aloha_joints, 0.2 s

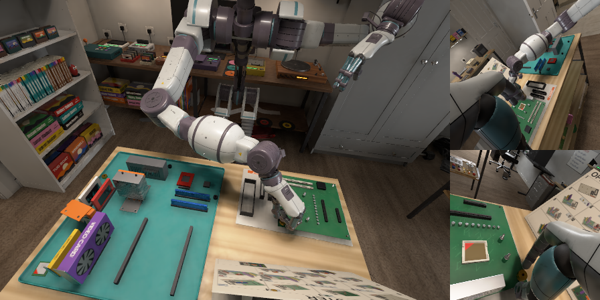R joints 86 10 -77 82 48 -56 22, 750 248 45, 3 3 -100, 65 76 4, 14, tips 22 33 153, 23 82 155, 8 55 93. L joints 121 119 -71 139 119 -74 -17, 331 429 386, 0 0 -100, -77 64 0, 119, tips 21 12 152, 34 -127 155, 9 -129 155. Torso joints 478. Base. Camera 1156 66 694, -74 -7 -67, -15 99 7
[2.109, 2.069, -1.231, 2.422, 2.072, -1.292, -0.294, 1.00, 0.021, 0.012, 0.152, 0.034, -0.127, 0.155, 0.009, -0.129, 0.155, 1.503, 0.169, -1.343, 1.423, 0.843, -0.985, 0.390, 0.12, 0.022, 0.033, 0.153, 0.023, 0.082, 0.155, 0.008, 0.055, 0.093, 0.478, 0.000, 0.000, 0.000]

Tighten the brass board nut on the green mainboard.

[2.109, 2.070, -1.231, 2.422, 2.072, -1.292, -0.295, 1.00, 0.022, 0.012, 0.153, 0.034, -0.128, 0.155, 0.009, -0.129, 0.155, 1.520, 0.170, -1.346, 1.379, 1.000, -0.933, 0.159, 0.12, 0.022, 0.033, 0.153, 0.022, 0.082, 0.155, 0.008, 0.055, 0.093, 0.478, 0.000, 0.000, 0.000]
